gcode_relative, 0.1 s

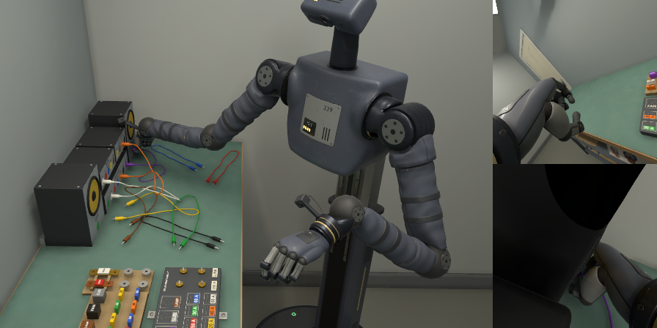R 245 -864 17, 23 -29 -93, -64 -77 8, 4, tips 14 34 106, 18 60 108, 7 45 62, -10 43 56, -22 42 51. L 528 259 263, 57 0 -82, -82 0 -57, 9, tips 18 -30 106, 18 -65 108, 7 -43 74, -10 -40 66, -21 -39 59. Base. Camera 1037 758 929, -57 -66 -48, -76 65 2

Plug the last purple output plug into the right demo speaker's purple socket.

T1 G91 G1 X-8.9 Y10.8 Z10.2 A0.0 B0.0 C0.5 S9.4
T1 M100 (thumb) 1.0 -0.5 0.2
T1 M100 (index) -0.5 1.5 0.1
T1 M100 (middle) 0.0 -1.0 3.5
T1 M100 (ring) 0.0 -0.6 1.6
T1 M100 (little) -0.6 -0.3 2.2
T2 G91 G1 X0.3 Y-0.3 Z-0.1
